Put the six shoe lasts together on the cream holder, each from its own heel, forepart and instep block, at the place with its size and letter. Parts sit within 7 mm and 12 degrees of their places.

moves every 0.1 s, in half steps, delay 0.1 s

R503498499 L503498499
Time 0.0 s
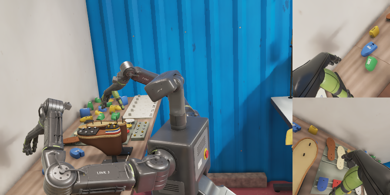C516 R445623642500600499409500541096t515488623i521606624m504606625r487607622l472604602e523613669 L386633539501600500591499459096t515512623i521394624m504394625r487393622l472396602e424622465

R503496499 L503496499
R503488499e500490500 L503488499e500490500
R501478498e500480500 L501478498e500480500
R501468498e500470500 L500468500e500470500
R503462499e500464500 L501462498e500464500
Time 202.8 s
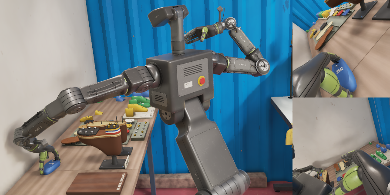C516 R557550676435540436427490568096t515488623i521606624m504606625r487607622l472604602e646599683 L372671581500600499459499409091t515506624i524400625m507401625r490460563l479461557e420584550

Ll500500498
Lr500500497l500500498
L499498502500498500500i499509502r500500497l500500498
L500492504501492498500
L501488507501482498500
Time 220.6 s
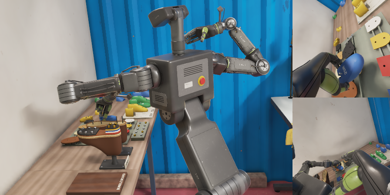C516 R557550676435539435427490568096t515488623i521606624m504606625r487607622l472604602e646599683 L427648663465593487531499405045t515482624i524421625m506423625r490457556l478459551e408585585

L498498499
B501499499
B505495496
B514488489
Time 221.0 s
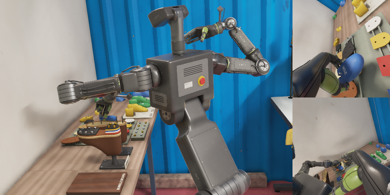C516 R557550676434540436427490568096t515488623i521606624m504606625r487607622l472604602e646599684 L427647663465593487531499405045t515482624i524421625m506423625r490457556l478459551e408585585

B525478481
L501500512498500499500 B534470474
B540463470
B544460466
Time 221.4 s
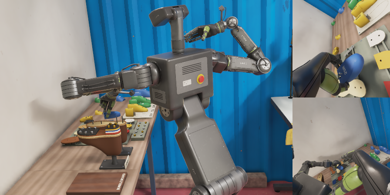C516 R562550690430540440432490573096t515488623i521606624m504606625r487607622l472604602e651599690 L431648685465593490525499403045t515482624i524421625m506423625r490457556l478459551e407585605

B545458465
B544459465
B540462468
B535468473
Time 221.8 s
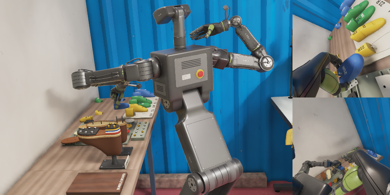C516 R572550714425539447440491579096t515488623i521606624m504606625r487607622l472604602e660599704 L442648723464593493515498401045t515482624i524421625m506423625r490457556l478459551e409585644

B528475479
B519483485
B509492493
B506497496
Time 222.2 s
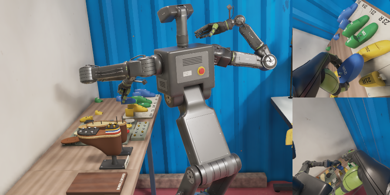C516 R580550727422539452445491583096t515488623i521606624m504606625r487607622l472604602e667599713 L450648744463593495509498400045t515482624i524421625m506423625r490457556l478459551e412585669

B514494491
B527488483
B539481476
B548476471
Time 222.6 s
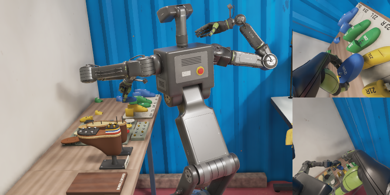C516 R580549730420540455448490585096t515488623i521606624m504606625r487607622l472604602e669599716 L451647752463593498506500400045t515482624i524421625m506423625r490457556l478459551e412585680

B553473467
B555473466
B554473466
Lt505465489 B550475468
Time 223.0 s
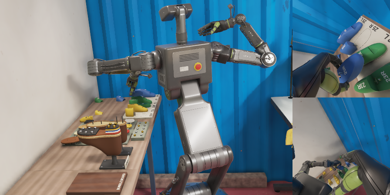C516 R588550757416539463456491589096t515488623i521606624m504606625r487607622l472604602e673599729 L461648790463593500496498400045t515482624i524421625m506423625r490457556l478459551e415585718

B543478472
B535483478
B524489485
B512495493
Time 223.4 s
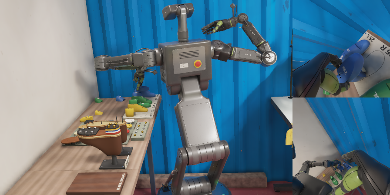C516 R596550773413539469463491593096t515488623i521606624m504606625r487607622l472604602e678599739 L472648817463593503488498401045t516482624i524421625m506424625r490457556l478459551e420585751

hold
hold
hold
hold
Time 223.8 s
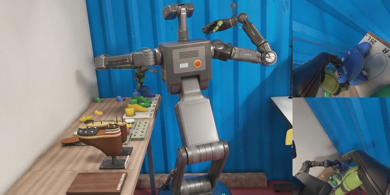C516 R595550772413540470464490593096t515488623i521606624m504606625r487607622l472604602e679599741 L472647817463593504487499401045t516483624i524421625m506424625r490457556l478459551e421585755

hold
hold
Lt502464489
hold
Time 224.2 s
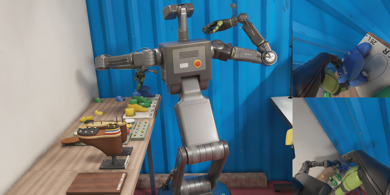C516 R596550774413539470464491593096t515488623i521606624m504606625r487607622l472604602e679599741 L472648818463593503487499401045t516483624i524421625m506424625r490457556l478459551e421585755

hold
L504480496
L513466493
L530482488
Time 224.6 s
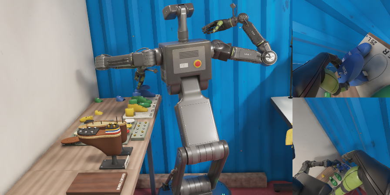C516 R595550773413539470464490593096t515488623i521606624m504606625r487607622l472604602e679599741 L473645817463593504487499401045t515482624i524421625m506423625r490457556l478459551e421585756

L542510483500498500500
L534544486
L517566493
L504566496e507532508
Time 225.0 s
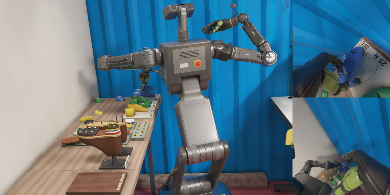C516 R596550773413539470464490593096t515488623i521606624m504606625r487607622l472604602e679599741 L480650815463593503488499401045t515482624i524421625m506423625r490457556l478459551e424587762

L501550498e506522505
L500526500e503510504
hold
hold
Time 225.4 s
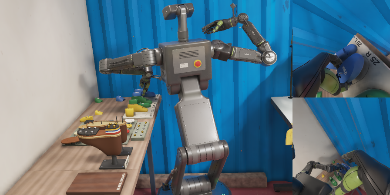C516 R595550773413539470464490593096t515488623i521606624m504606625r487607622l472604602e679599741 L480659814463593503488498401045t515482624i524421625m506423625r490457556l478459551e425593764

hold
L498498499
L494502499499500497500
L491504500500500496500
L489506499500500496500
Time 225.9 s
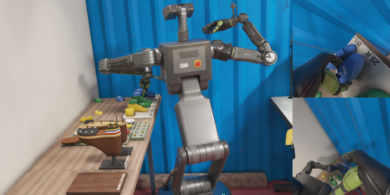C516 R596550773413539470464490593096t515488623i521606624m504606625r487607622l472604602e679599741 L480660814464593503488498401045t515482624i524421625m506423625r490457556l478459551e425593763

L492506498500502496500
L496508500
L498510499
L500510500
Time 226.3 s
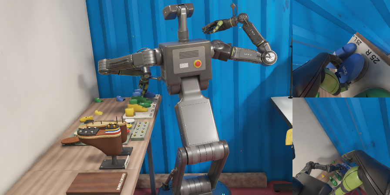C516 R596550773413539470464490593096t515488623i521606624m504606625r487607622l472604602e679599741 L479661814466594503487499401045t515482624i524421625m506423625r490457556l478459551e424593760

L498512499
L498514499
L496516498
L496518498
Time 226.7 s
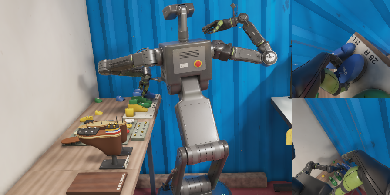C516 R596550773413539470464490593096t515488623i521606624m504606625r487607622l472604602e679599741 L479663814466594504487499401045t515482624i524421625m506423625r490457556l478459551e424594760

L496518500
L496518500
L496518500
L496518498
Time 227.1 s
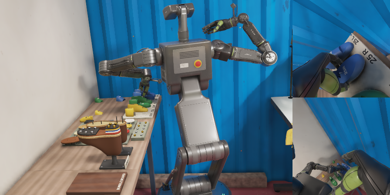C516 R596550773413539470464490593096t515488623i521606624m504606625r487607622l472604602e679599741 L479665815466594504487499401045t515482624i524421625m506423625r490457556l478459551e424595761

L496518498
L495520497
L495524497
L497500501498500499500m499517495
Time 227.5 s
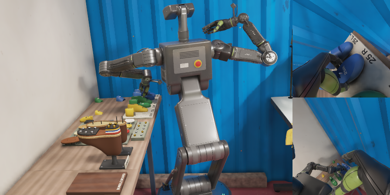C516 R596550773413539470464490593096t515488623i521606624m504606625r487607622l472604602e679599741 L479666815466594505487500401045t515483624i524421625m506424625r490457555l478459551e425596761

L496500500
hold
hold
hold
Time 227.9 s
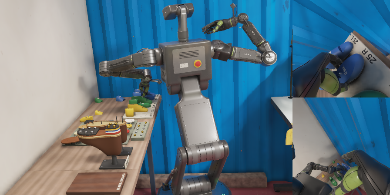C516 R596550773413539470464490593096t515488623i521606624m504606625r487607622l472604602e679599741 L479666815466594504487499401045t515483624i524421625m506424625r490457555l478459551e424596761

hold
L496502498t502478495i499512498m500510497
L496500498t500496500i500502500m500502500
Lt500502500i500498500m500498500
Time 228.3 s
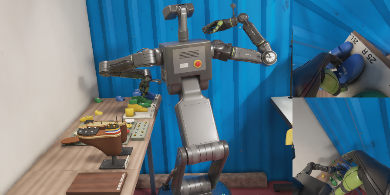C516 R596550773413539470464490593096t515488623i521606624m504606625r487607622l472604602e679599741 L479666815466594504487500401046t515483624i524421625m506423625r490457555l478459551e424596760

Lt500504500i500496500m500497500
Lt500509499i500492500m500492500r500501501l500501501
Lt500510500i500491500m500491500r500501502l501502503
Lt501505500i500497500m500495500r500502507l500502505
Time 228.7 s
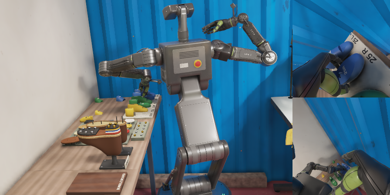C516 R596550773413539470464490593096t515488623i521606624m504606625r487607622l472604602e679599741 L479666815466594504487499401059t514490624i524414626m506418625r490457556l478459551e424596760

Li500502500r500502506
Lt500498500r500502507
Lt500498500r499501507l500499503
L498490499r499500505
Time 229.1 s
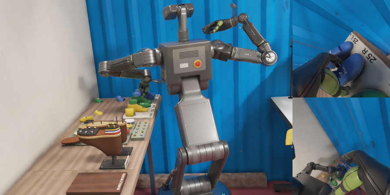C516 R596550773413539470464490593096t515488623i521606624m504606625r487607622l472604602e679599741 L479666815466594504487499401063t515493624i524414626m506414625r490460563l478461556e424596760

L496468498r499499504l501500502
L487450504499502497500r500499501l501500501
L464444513496508494500r500500499
L441452524495514488500l500501501
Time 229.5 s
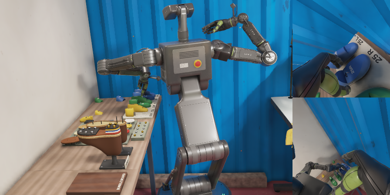C516 R596550773413539470464490593096t515488623i521606624m504606625r487607622l472604602e679599741 L477659815467594504486499401062t515492624i524414626m506414625r490460568l479460559e423593758

L421470532493518483500
L410486537494518481500
L407496538494518481500
L407504538495518484500
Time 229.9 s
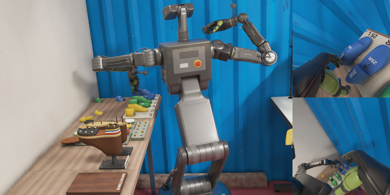C516 R595550773413539470464490593096t515488623i521606624m504606625r487607622l472604602e679599741 L460654822479598502473497404062t515492624i524415626m506414625r490460567l478461559e417584742

L409508539496516485500
L410510540496516487500
L410514540494518486500
L422516535495518484500
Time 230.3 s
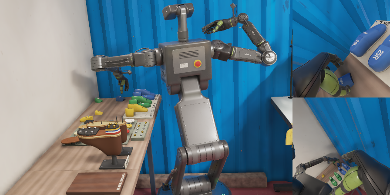C516 R595550773413539470464490593096t515488623i521606624m504606625r487607622l472604602e679599741 L440656831491600501462497408062t515492624i524415626m506414625r490460567l478461559e417583739

L446520522496514485500
L471518512498510490500
L491508504500506496500
L500500500
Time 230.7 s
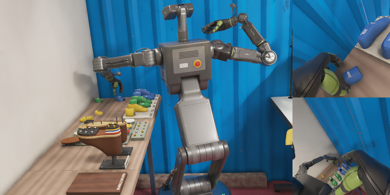C516 R595550773413540470464490593096t515488623i521606624m504606625r487607622l472604602e679599741 L430660836500600498453499412062t515492624i524415626m506414625r490460567l478461559e418586745

hold
hold
hold
L500510500
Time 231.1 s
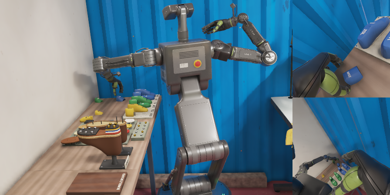C516 R595550773413539470464490593096t515488623i521606624m504606625r487607622l472604602e679599741 L430660836500600499453499412062t515492624i524415626m506414625r490460567l478461559e418586746

L501524498502502501500
L503534499
L502538501
L500538500
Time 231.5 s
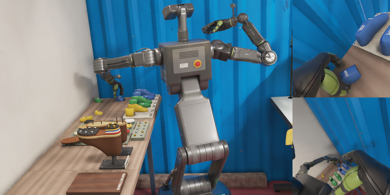C516 R595550773413539470464490593096t515488623i521606624m504606625r487607622l472604602e679599741 L431665836500600499452499412062t515492624i524415626m506414625r490460567l478461559e419588746

L501534498
L501520498
hold
L500498500
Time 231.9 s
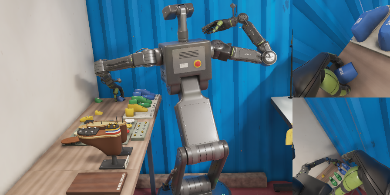C516 R595550773413539470464490593096t515488623i521606624m504606625r487607622l472604602e679599741 L430672835500600499452499412062t515492624i524415626m506414625r490460567l478461559e419591748

hold
Lt500494500i500505500m500506500
Lt500488500i500512500m500512500
Lt500488500m500512500
Lt500489500i500512500m500512500
Lt500500499i500501500m501500500
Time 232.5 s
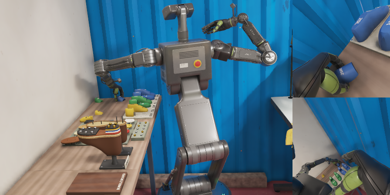C516 R595550773413539470464490593096t515488623i521606624m504606625r487607622l472604602e679599741 L431671836500600500452500412044t515483624i524423626m506424625r490460567l478461559e419591748

Lt501493499i499503499m500501499r500500498l501499499
Lt501486497i499505498m500503498r500500497l501500497
Lt501484497i499507498m500505498l501499497
Lt501484497i499509498m500508498r500500497
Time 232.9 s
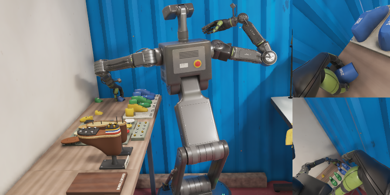C516 R595550773413539470464490593096t515488623i521606624m504606625r487607622l472604602e679599741 L430672835500600499452499412043t515483624i524424625m506425625r490460565l479461558e419591748

Li499510499r500500497l501500498
Ll500500498
Lr500500497l500500498
hold
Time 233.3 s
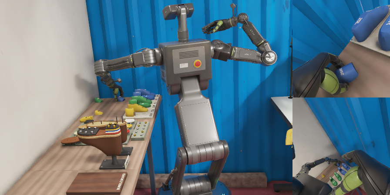C516 R595550773413539470464490593096t515488623i521606624m504606625r487607622l472604602e679599741 L430672835500600499452499412042t515482624i524424625m506426625r490460562l479460555e419591748

L503494499r500499497l500499498
L506472496
L515448492500498500500
L540434482500490500500r500499498l500499498
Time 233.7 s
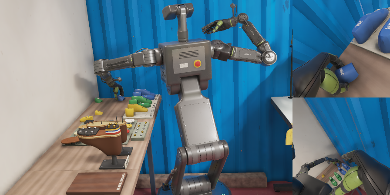C516 R595550773413539470464490593096t515488623i521606624m504606625r487607622l472604602e679599741 L431668835500600500452499412042t515482624i524424626m506426625r490459559l478459553e419590747

L565434470500482500500
L579440464500482500500
L586448463498484499500r500499499
L589454462498482499500
